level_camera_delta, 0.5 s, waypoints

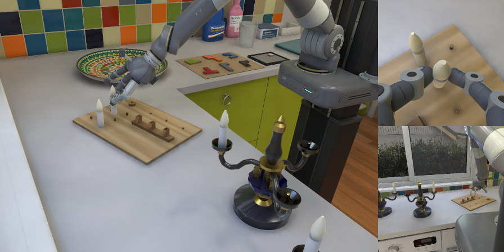R -232 505 1045, -68 72 -17, -24 0 97, 16, tips 0 -21 175, 30 108 170, 0 18 177, -30 106 171. Camera 609, 3 50 86, 100 -5 0

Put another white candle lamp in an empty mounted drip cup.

R540454476500488499485t500509497i500491505m500485494r500491505
